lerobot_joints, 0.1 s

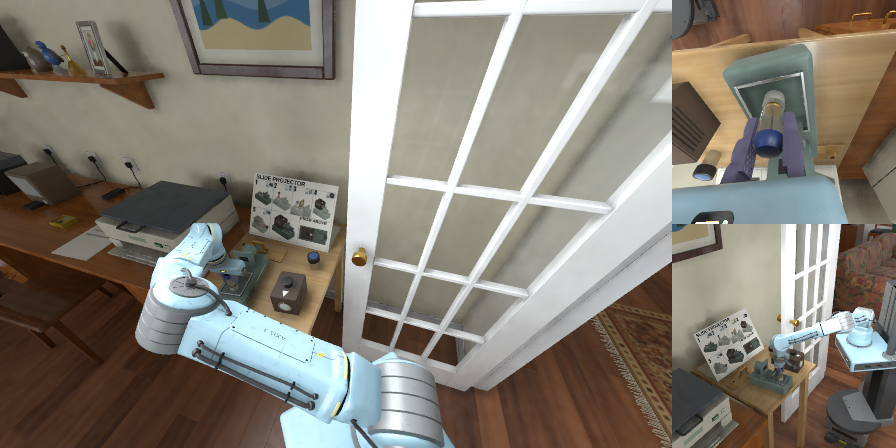R joints 125 -67 121 76 -99 -81 -130, 616 283 114, 1 -1 -100, 56 83 0, 26. Torso joints 532. Head -25 39. Camera 17 148 751, 70 -33 -63, -43 -90 0
{"j1.pos": 124.5, "j2.pos": -67.1, "j3.pos": 120.7, "j4.pos": 75.9, "j5.pos": -99.2, "j6.pos": -80.9, "j7.pos": -130.4, "grip.pos": 36, "t1.pos": 532.4, "pan.pos": -25.4, "tilt.pos": 39.3}

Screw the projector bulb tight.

{"j1.pos": 124.8, "j2.pos": -68.1, "j3.pos": 119.1, "j4.pos": 75.3, "j5.pos": -97.5, "j6.pos": -82.4, "j7.pos": -106.2, "grip.pos": 28, "t1.pos": 532.5, "pan.pos": -25.5, "tilt.pos": 39.3}
